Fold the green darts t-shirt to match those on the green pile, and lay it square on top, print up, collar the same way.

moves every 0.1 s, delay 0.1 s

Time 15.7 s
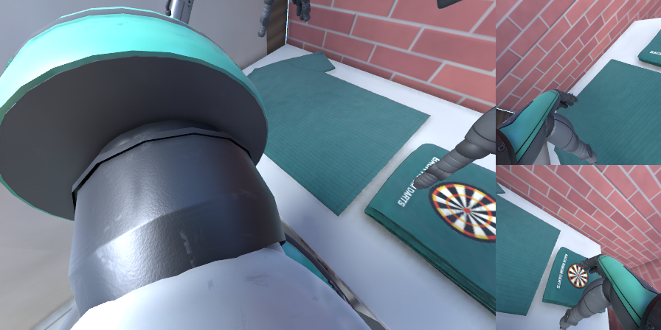C557 R561550279500600499590500544096t515488623i521606624m504606625r487607622l472604602e588499198 L517539371500600500410500456096t515512623i521394624m504394625r487393622l472396602e441552342 E564555

hold
E491498
E467494
E434488
E398481
E372476
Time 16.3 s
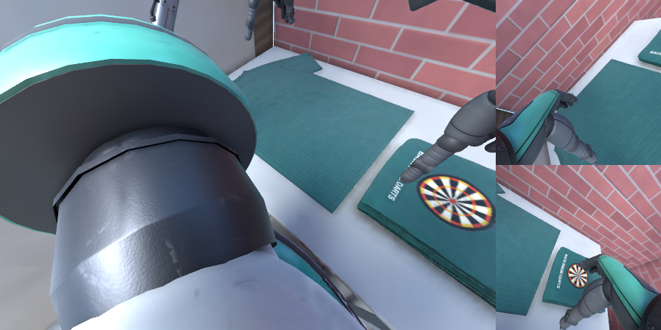C557 R554550286500600499583500556096t515488623i521606624m504606625r487607622l472604602e592499210 L496539372500600500417500444096t515512623i521394624m504394625r487393622l472396602e426552332 E556554

E358473
E361474
E378477
E410483
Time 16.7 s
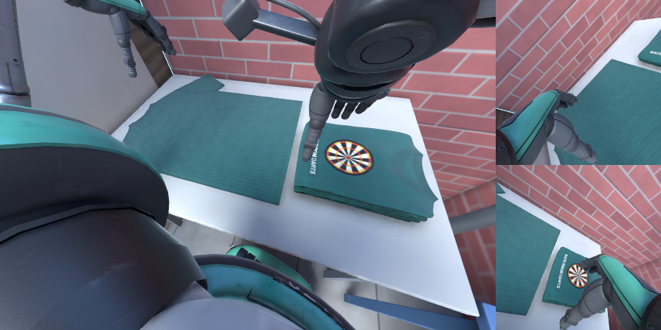C554 R517551305501600500541500591096t515488623i521606624m504606625r487607622l472604602e590500260 L423540347500600500459500409096t515512623i521394624m504394625r487393622l472396602e384553277 E524548

hold
hold
hold
hold
